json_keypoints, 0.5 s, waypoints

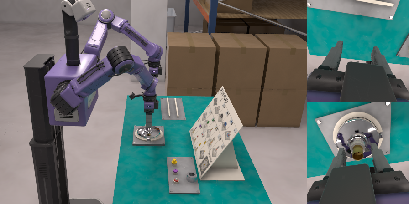R 408 25 85, 0 0 -100, 0 -100 0, 58. L 418 327 156, 0 0 -100, 0 -100 0, 66. Base. Camera 473 -1591 937, -3 91 -42, 100 4 2
{"right": {"points": [407.4, 25.3, 205.0, 407.6, 64.3, 85.1, 407.6, -13.5, 85.0]}, "left": {"points": [418.1, 326.8, 276.4, 418.0, 283.5, 156.4, 417.9, 369.8, 156.3]}, "base": [0.0, 0.0, 0.000]}

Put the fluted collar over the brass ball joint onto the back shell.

{"right": {"points": [449.2, -47.9, 250.3, 446.8, -9.3, 130.3, 452.0, -86.9, 130.4]}, "left": {"points": [417.3, 326.6, 276.7, 417.4, 283.3, 156.8, 417.4, 369.5, 156.6]}, "base": [-0.1, 0.0, 0.000]}
